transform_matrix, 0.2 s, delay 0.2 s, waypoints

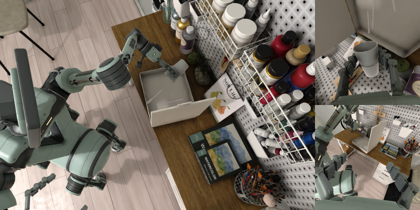R 384 -107 413, 18 84 -50, 95 -28 -12, 116. L 458 498 152, 82 -7 -57, -48 47 -74, 63. Camera 602 13 1083, -14 31 -94, 91 42 0
right matrix: 0.242 0.953 0.182 0.384 0.459 -0.278 0.844 -0.107 0.855 -0.120 -0.505 0.413; gripper: 0.116
left matrix: -0.321 -0.475 0.819 0.458 -0.878 0.473 -0.069 0.498 -0.355 -0.742 -0.569 0.152; gripper: 0.063

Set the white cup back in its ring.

right matrix: 0.242 0.953 0.183 0.384 0.459 -0.278 0.844 -0.107 0.855 -0.120 -0.504 0.413
left matrix: -0.159 -0.505 0.848 0.458 -0.979 0.193 -0.069 0.492 -0.129 -0.841 -0.525 0.187; gripper: 0.056
